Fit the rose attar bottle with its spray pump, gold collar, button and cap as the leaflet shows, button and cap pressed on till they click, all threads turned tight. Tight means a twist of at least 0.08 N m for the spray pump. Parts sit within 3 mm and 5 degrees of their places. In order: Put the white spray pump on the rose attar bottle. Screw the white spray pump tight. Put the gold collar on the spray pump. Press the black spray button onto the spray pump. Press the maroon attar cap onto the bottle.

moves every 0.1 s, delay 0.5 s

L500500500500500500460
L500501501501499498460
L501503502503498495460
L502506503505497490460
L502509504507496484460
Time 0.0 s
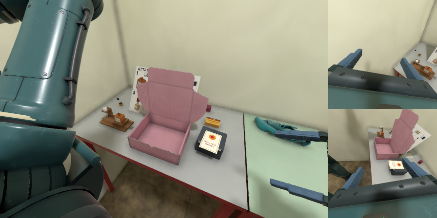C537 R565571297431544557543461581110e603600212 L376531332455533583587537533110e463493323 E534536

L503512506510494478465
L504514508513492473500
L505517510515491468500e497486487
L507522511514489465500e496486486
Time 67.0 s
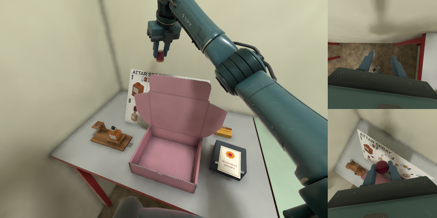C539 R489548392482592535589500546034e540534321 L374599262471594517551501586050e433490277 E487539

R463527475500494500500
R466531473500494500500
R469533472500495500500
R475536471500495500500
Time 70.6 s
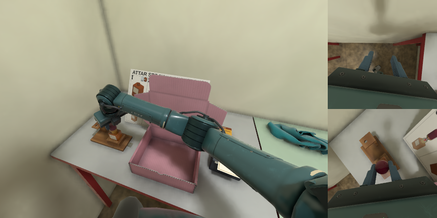C539 R440611353471591528569499573034e526572311 L374599262471594517551500586050e433490278 E487539

R500508499
R500506499
R500502500
hold
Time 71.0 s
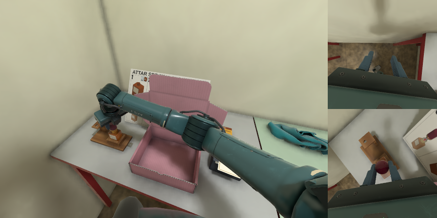C539 R441611353472592527569500572034e526572311 L374599262471594517551501586050e433490277 E487539

hold
R500500500
R500502500
R500505500
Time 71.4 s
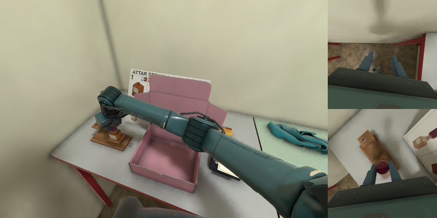C539 R441613353472592527569500572034e526573311 L374599262471594517551501586050e433490277 E487539

R500506500
R500506500e499505497
R500506500e499505497
R501507500e499503498
R501510500
R501512500
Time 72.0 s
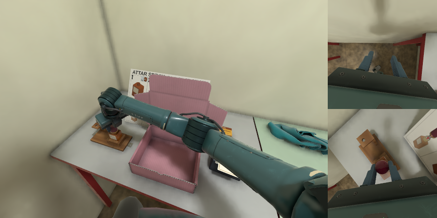C539 R441615353472592527569500572034e526574310 L374599262471594517551501586050e433490277 E487539

R501514500
R499501501500500500500
R500501501499500500500
hold
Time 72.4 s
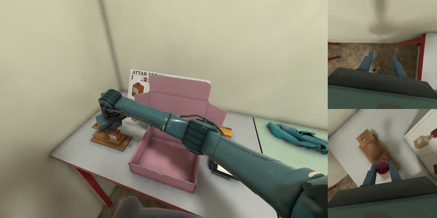C539 R440616354471591528569500572034e526575310 L374599262471594517551500586050e432491278 E487539

hold
R500501500
hold
R500501500500500500511
R501501500499500499500
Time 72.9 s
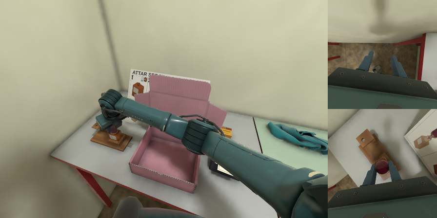C539 R441616353471592527569500573034e526575310 L374599262471594517551501586050e433491277 E487539

hold
hold
R500499500500500500506
R500493499
R501484498500500500520
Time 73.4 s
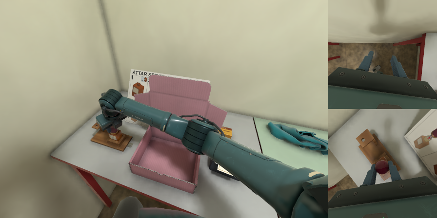C539 R441616353471592528569500573040e526575310 L374599262471594517551501586050e433491278 E487539

R505473496
R508465493
R512462488
R516463484500500500500
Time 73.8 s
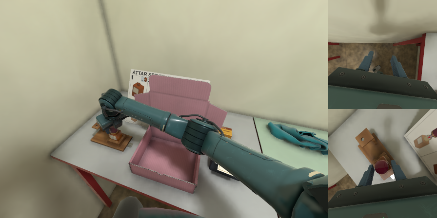C539 R441616353472592527569500573051e526574310 L374599262471594517551501586050e433491278 E487539

R515470485
R512480488
R507490494
R502496498
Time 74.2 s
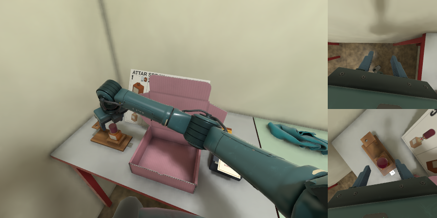C539 R444603351472592527569500573071e529571313 L374599262471594517551501586050e433491278 E487539

hold
hold
hold
hold
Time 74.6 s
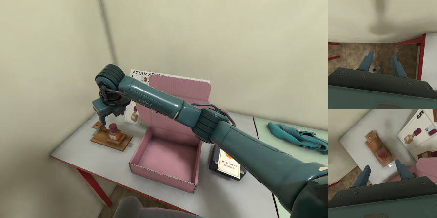C539 R450591345471592527569500573071e534569315 L374599262471594517551501586050e433491278 E487539

hold
hold
hold
hold
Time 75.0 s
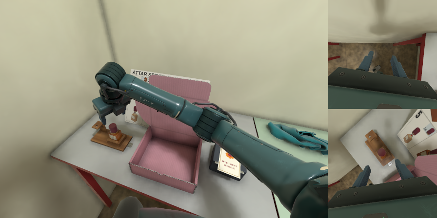C539 R450591345472592527569500572071e534569315 L374599262471594517551501586050e433491278 E487539

hold
hold
hold
hold
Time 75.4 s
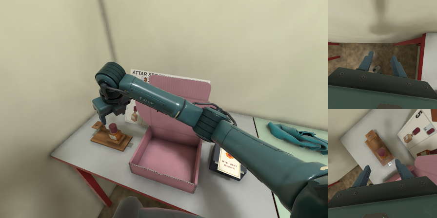C539 R450591345472592527569500573071e534569315 L374599262471594517551501586050e433491278 E487539

hold
hold
hold
hold
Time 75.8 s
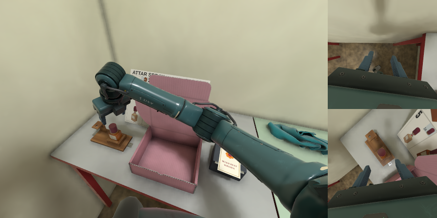C539 R450591345472592527569500573071e534569315 L374599262471594517551501586050e433491278 E487539

done
